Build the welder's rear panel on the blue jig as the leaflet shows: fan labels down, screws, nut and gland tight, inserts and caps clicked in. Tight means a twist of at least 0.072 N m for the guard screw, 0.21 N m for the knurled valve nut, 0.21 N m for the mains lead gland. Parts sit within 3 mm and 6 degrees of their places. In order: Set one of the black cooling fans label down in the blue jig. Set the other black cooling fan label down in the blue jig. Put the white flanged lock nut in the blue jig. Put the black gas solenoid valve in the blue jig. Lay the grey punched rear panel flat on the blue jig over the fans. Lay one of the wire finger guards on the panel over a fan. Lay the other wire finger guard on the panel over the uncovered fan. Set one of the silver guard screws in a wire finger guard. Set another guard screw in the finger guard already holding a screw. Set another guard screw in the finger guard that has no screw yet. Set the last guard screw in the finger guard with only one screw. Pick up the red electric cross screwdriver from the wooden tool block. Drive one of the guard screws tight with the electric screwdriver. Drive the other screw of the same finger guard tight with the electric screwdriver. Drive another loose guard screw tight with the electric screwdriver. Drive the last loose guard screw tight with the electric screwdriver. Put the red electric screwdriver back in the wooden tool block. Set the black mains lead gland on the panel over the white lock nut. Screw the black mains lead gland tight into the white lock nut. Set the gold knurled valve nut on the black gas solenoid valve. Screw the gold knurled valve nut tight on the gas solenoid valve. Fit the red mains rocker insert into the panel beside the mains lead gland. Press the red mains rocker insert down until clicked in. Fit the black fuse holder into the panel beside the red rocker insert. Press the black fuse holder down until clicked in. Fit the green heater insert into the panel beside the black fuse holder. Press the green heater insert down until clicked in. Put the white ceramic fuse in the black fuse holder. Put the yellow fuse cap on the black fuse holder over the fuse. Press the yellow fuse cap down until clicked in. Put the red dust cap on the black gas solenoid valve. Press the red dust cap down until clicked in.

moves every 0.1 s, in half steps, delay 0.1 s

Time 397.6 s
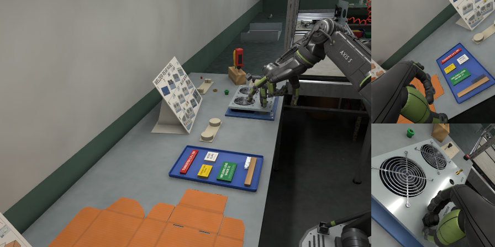C528 R587659587500600499505500600032t515523624i523570625m506571625r490540566l479539559e646590599 L563595449501600501594499466061t514494625i519469588m504368619r491467568l481466562e604574370

R502498501499394502500
R500498500497394501500
R502498501497394501500
R502496501499398502500e582498522
R502496501499408502500
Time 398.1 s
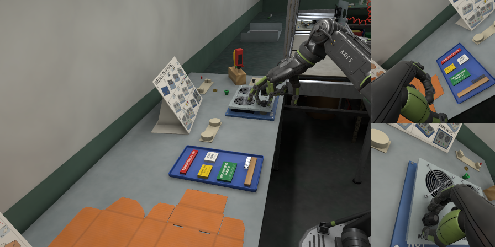C528 R587660587502600499420502559032t515523624i523570625m506571625r490540566l479539560e668589609 L564595449501600501594499466061t514494625i519469588m504368619r491467568l481466562e604574370

R500498500499416502500
R500500500497424501500
R501498503497434501500
R501496503497438501500
R499496502499438502500
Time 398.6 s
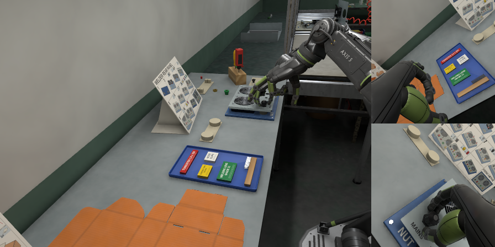C528 R587660587502600499400502492032t515523624i523570625m506571625r490540566l479539560e679588611 L564595449501600501594499466061t514494625i519469588m504368619r491467568l481466562e604573370

R500498500499438502500
R500498500499438502500e487534500
R501498498499434502500e479548497 Le500504500
R503498499499422502500e464550492
R501496498499414502500
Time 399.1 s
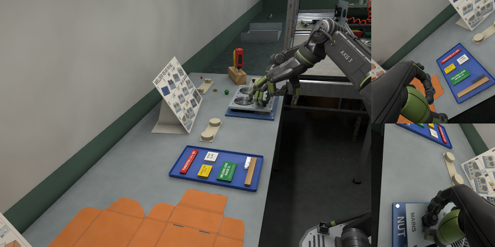C528 R587660587502600500422501437032t515523624i523570625m506571625r490540566l479539560e676594611 L564595449501600501594500466061t514494625i519469588m504368619r491467568l481466562e604574370

R501500498499440502500
R501498498500476500500
hold
R503496499500500500500
hold
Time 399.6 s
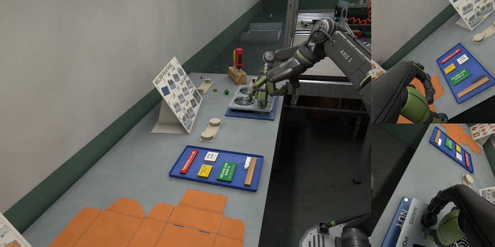C528 R587659587502600500449501414032t515523624i523570625m506571625r490540566l479539560e668599609 L564595449501600501594499466061t514494625i519469588m504368619r491467568l481466562e604573370

hold
Rt500505500i500497500m500495500
hold
R503498499t500505500i500496500m500495500
Rt501500500i500496500m500495500
